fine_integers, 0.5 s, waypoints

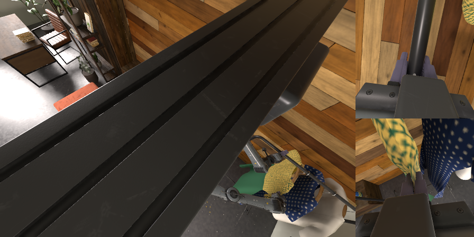R 821 -64 915, 52 59 -62, 75 -66 0, 7. L 722 229 1099, 71 69 8, 3 8 -100, 29. Base. Camera -102 -327 2123, -9 44 -89, 93 35 8
82112,-6366,91453,-23119,-10510,-11222,684,72194,22910,109900,-13886,6178,-6133,2929,0,0,0

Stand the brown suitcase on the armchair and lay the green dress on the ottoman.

80827,-9519,91767,-23139,-10495,-11237,0,72130,22926,110099,-13882,6177,-6141,0,-24,8,2
